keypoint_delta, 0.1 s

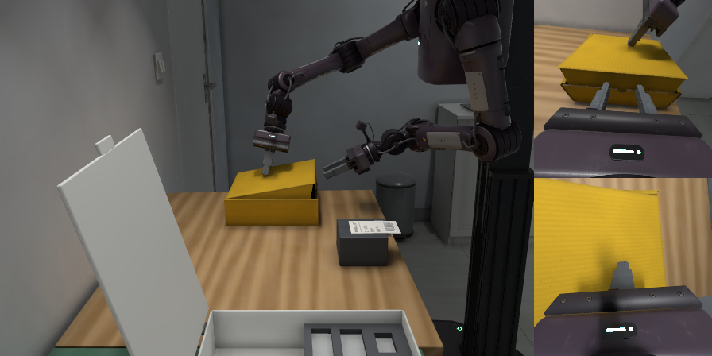R -18 439 1502, -23 88 -41, -97 -20 12, 0. L 168 436 1466, -90 43 7, 8 0 100, 47. Base. Camera 554, -1 29 96, 100 3 0

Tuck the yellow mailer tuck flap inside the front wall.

R501504500500500501500500501 L504497499499499496500500505 B500500500
